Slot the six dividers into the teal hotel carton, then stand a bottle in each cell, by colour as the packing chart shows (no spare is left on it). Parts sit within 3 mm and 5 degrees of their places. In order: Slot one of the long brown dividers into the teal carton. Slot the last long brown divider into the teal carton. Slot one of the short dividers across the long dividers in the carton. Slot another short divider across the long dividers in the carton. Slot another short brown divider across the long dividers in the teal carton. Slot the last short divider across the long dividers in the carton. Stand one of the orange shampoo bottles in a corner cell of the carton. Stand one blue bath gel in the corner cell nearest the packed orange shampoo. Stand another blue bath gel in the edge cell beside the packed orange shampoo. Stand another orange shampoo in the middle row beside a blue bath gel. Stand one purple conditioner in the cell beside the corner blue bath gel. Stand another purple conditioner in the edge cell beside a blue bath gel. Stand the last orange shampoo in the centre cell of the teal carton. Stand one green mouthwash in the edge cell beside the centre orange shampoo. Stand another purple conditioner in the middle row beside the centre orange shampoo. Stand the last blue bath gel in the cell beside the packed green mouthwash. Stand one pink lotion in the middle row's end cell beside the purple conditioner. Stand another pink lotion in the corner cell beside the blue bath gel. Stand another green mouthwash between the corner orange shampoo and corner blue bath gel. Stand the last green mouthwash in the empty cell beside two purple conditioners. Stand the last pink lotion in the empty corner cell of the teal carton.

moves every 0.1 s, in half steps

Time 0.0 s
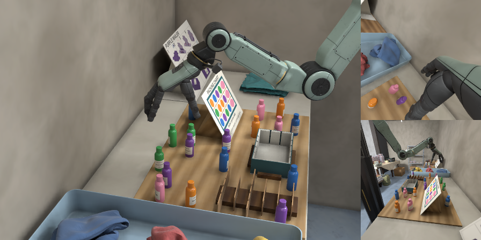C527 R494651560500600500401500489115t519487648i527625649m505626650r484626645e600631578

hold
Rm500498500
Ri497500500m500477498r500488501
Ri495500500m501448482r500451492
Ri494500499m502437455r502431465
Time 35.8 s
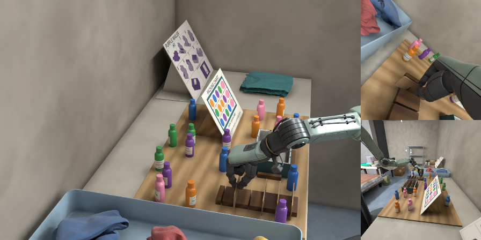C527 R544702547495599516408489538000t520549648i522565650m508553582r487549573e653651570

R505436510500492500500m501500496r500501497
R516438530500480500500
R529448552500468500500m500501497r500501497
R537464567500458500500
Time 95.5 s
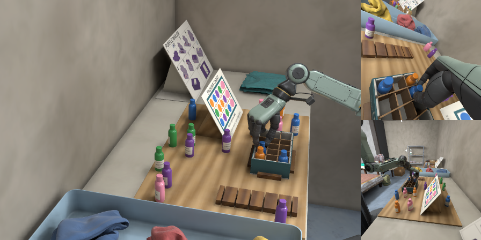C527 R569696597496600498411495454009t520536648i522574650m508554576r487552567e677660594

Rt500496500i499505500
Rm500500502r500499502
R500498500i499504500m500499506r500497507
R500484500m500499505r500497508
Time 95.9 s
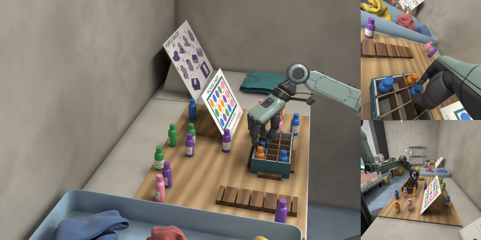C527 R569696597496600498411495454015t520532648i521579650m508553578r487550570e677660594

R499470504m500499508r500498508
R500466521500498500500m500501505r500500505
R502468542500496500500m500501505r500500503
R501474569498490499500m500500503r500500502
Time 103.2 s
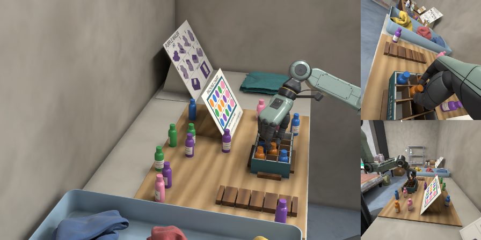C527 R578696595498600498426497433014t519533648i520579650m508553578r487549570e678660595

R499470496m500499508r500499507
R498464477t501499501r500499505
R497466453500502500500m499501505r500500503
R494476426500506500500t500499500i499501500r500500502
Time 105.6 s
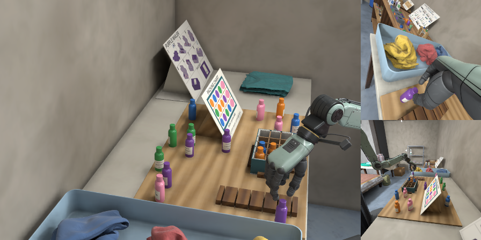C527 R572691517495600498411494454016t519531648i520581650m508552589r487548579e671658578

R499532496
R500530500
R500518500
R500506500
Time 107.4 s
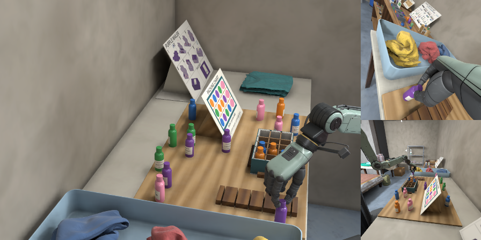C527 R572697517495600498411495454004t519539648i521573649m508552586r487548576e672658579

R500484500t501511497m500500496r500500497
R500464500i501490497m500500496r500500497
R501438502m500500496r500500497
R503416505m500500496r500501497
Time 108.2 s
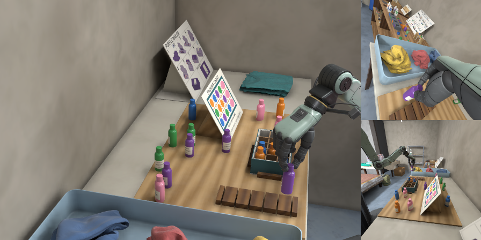C527 R576668523494600497411494454005t519539648i521573649m509553577r487550569e668657577

R540470572
R546484586t502511497m500501499r499502499
R544490594
R539492598
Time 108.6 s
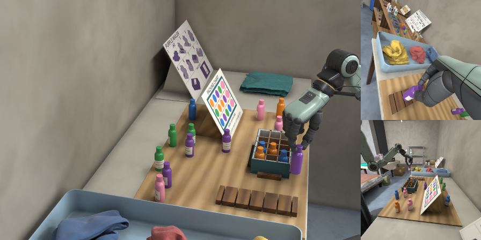C527 R585664542494600497412494454005t520539648i521573649m509554575r486552567e677660584

R532492601
R525490603
R516490604
R507492606
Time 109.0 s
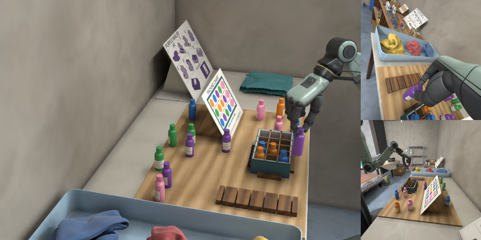C527 R590662564494600497412494454005t520539648i521573649m509554575r486552567e684661589

R499492606
R493494604
R488504594
R488518580
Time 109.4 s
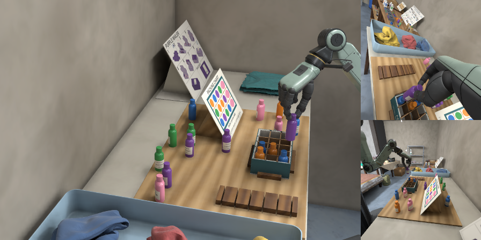C527 R588662585495600497412494454005t520539648i521573649m509554575r486552567e682660592

R492542558
R494562536
R498558516
R498538506
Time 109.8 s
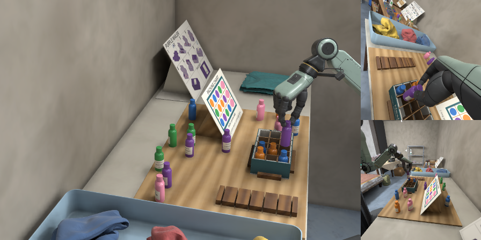C527 R587674592495600497412494454005t520539648i521573649m509554575r486552567e686661592

R500520500
hold
hold
hold
R501516502
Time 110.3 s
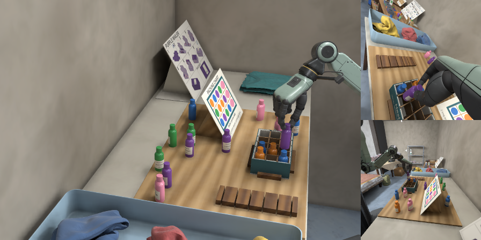C527 R587675592495600497411495454005t520539648i521573649m509554575r486552567e687661591

R501536502502500499500
R502554501
R502562501
R502562501
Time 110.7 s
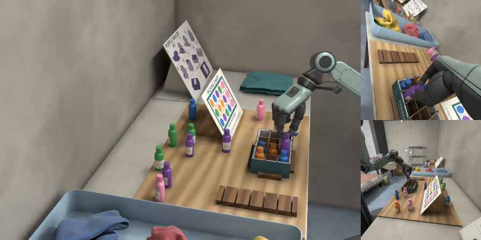C527 R588686593496600498411496454005t520539648i521573649m509554575r486552567e692661590

R500554500
R500540500
R500524500t501508498i501493498
R500512500t500503499i500498499
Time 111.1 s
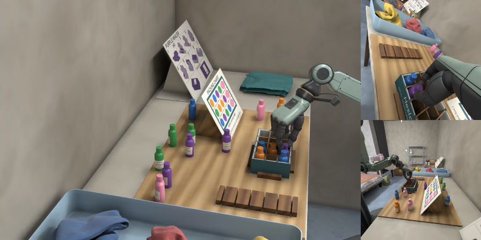C527 R588695593496600498411496454005t520539648i521573649m509554575r486552567e694661589

R500506500t500499500i500501500
hold
Rt500499500
Rt500499500i500501500
Rt500497500i499503500
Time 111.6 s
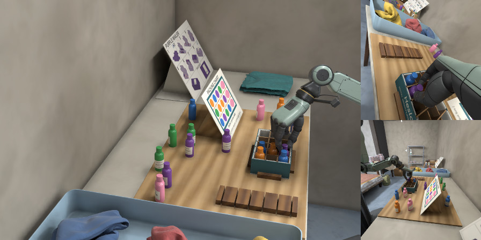C527 R588696593496600498411496454008t519537648i521576649m509554575r486552567e695661589

Rt500496500i499504500
R500498500i500502500m500500501r500499501
R500486500t500497500i500501500m500499506r500498506
R498472501i500501500m500497509r501497508
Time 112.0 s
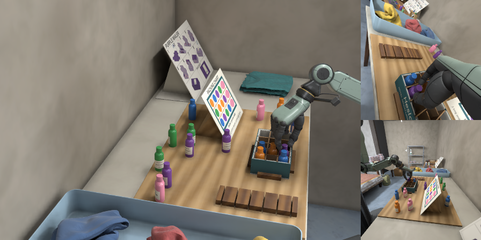C527 R588694593496600499411496454014t519533648i521579649m509553579r486550571e694661589

R482466505m499499508r501498508
R460466509t500499501i499501501m499501505r500499506
R433474516m500501504
R413484521r500500502
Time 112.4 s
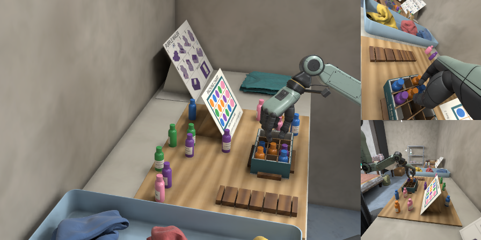C527 R577688596496600499411496454016t519532649i520581650m508553587r486549579e684660592

R404492524m500500503
R404496524
R404498524499500502500r500500501
R404500524m500500501
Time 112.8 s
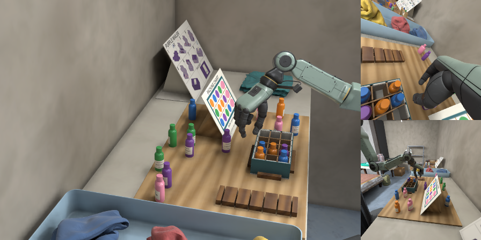C527 R555687601496600498412496453016t519532649i520580651m508553589r487549580e664657598

R404500524499502502500
R404500524
R404500524
R404500524
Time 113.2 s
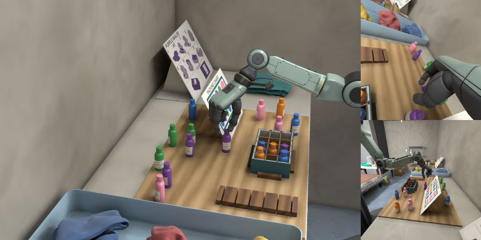C527 R537687605497600497411496454015t519532649i520580651m508552589r486549580e644648603

R406502523
R410502522
R419502521499500504500
R429504517
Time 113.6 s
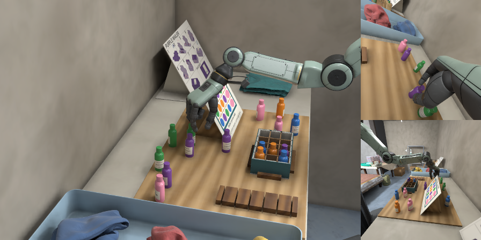C527 R515688611496600497411495454015t519532649i520580651m508553589r486549580e627635608

R441506517
R457508511
R475508507
hold
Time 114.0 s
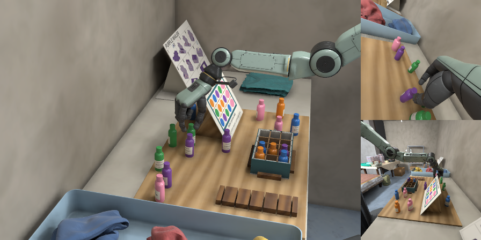C527 R507689613496600497411495454015t519532649i520580651m508553589r486549580e617625611

hold
R500500500
hold
hold
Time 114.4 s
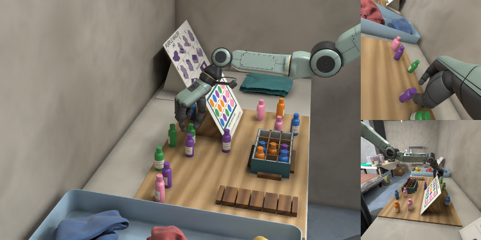C527 R507689613495600497411494454015t519532649i520580651m508553589r486549580e617625611

R499516496
R498530493
R500534494
R499528498
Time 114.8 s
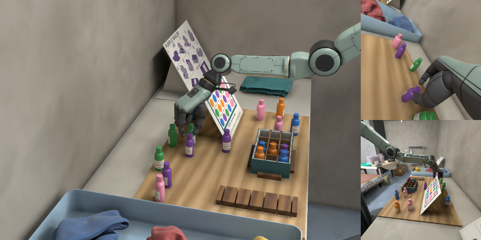C527 R507694612495600497411494454015t519532649i520580651m508553589r486549580e616624610

R501518498
hold
hold
R502500501t500503500i500496500
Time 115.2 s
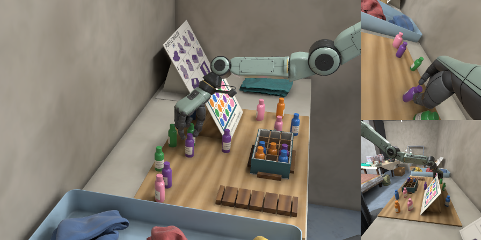C527 R507696612495600497411494454015t519532649i520580651m508553589r486549580e615623610

Rt500506500i501493500
Rt500506500i501493500
Rt500506500i501493500
Rt500503500i501493500
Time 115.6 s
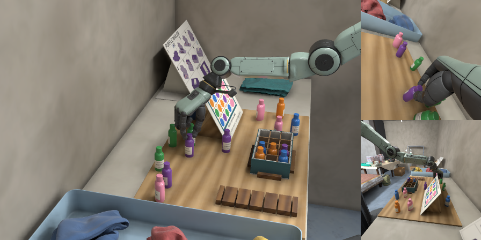C527 R507696612495600497411494454006t519537649i521573651m508553590r486549580e615623610

Rt501505498i501494498m500500499r500500499
Rt501510497i501490496m500500496r500500497
Rt502515495i502488495r500500496
R500496500m500500496r500500496
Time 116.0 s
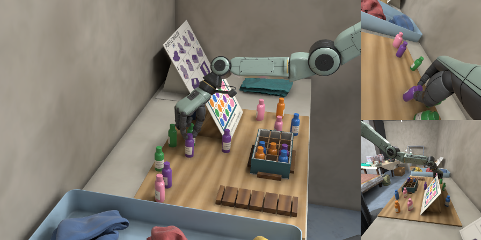C527 R507697612495600497411494454005t520538649i521572650m508553586r487549576e615624610

R500484500t501514496i502487496m500500496r500500497
R500466500m500500496r500500497
R504440499m500500496r500500497
R513420498m500500496r500501497
